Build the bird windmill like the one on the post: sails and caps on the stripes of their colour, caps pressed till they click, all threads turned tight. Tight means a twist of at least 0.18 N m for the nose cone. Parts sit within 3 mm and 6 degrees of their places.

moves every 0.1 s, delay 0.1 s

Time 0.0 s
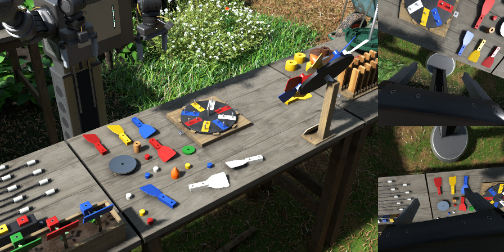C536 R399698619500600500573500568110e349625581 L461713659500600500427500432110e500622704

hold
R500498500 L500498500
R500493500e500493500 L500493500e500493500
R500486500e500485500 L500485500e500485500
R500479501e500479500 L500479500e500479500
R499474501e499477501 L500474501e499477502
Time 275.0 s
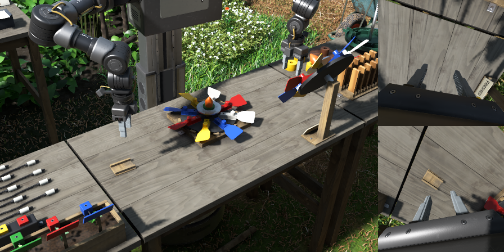C536 R441743573500600500518500598046e387646580 L606745682500600500560500420064e637648726

done
